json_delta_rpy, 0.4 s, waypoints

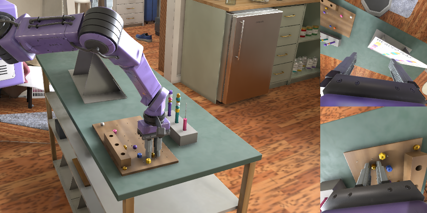R 450 -441 25, 0 0 -100, -97 25 0, 20. L 562 43 402, 0 0 -100, 0 100 0, 94. Base. Camera -214 -1241 721, 58 68 -45, 77 -64 4

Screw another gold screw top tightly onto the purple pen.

{"right": {"position": {"x": -0.4, "y": 0.0, "z": 1.1}, "rotation": {"roll": -0.2, "pitch": 0.1, "yaw": 0.1}, "grip": 0.09}, "left": {"position": {"x": -0.3, "y": 0.1, "z": -0.3}, "rotation": {"roll": 0.0, "pitch": 0.1, "yaw": 0.0}}}
